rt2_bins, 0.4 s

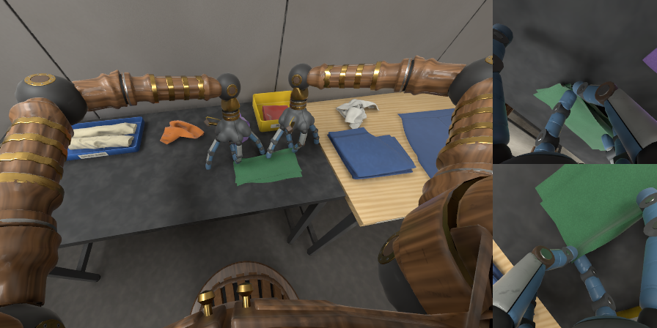R 594 -301 35, -27 -2 -96, 94 20 -27, 0, tips 0 -8 179, 116 0 177, 1 10 179, -115 0 177. L 580 -55 34, -27 -2 -96, 94 19 -27, 0, tips 0 9 180, 116 0 177, 0 -10 180, -115 0 177. Base. Head -10 54. Camera 110 -15 649, 57 -10 -81, -17 -99 0

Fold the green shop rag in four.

0 130 129 126 129 129 128 255 128 128 128 128 128 128 128 128 128 128 128 128 130 129 126 128 129 128 255 128 128 128 128 128 128 128 128 128 128 128 128 128 128 128 128 128
